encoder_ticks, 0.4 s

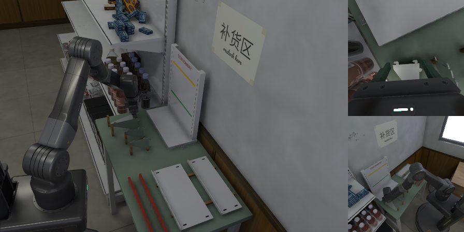R joints -62 57 73 -8 44 -107, 421 494 848, 13 4 -99, -9 -99 -5, 87. Torso joints 482. Base. Camera 305 -817 1884, 19 76 -62, 98 -20 6
1343,2701,2884,1954,2543,833,87,482,0,0,2048

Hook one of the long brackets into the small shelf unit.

1343,2701,2883,1954,2546,832,47,482,0,0,2048
